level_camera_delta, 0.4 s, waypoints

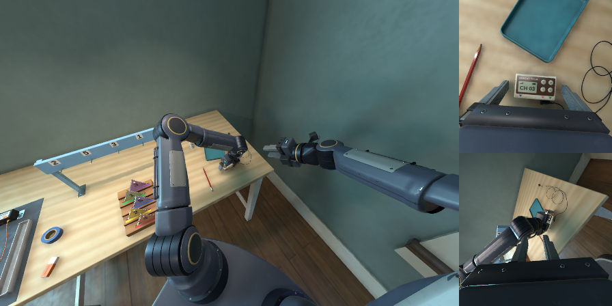R 161 450 428, -59 56 59, 59 79 -15, 31. L -7 696 567, -23 93 28, 77 0 64, 110. Camera 718, 0 73 68, 100 0 0

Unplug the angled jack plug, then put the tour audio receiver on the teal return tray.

R500500500 L499505501500500500500
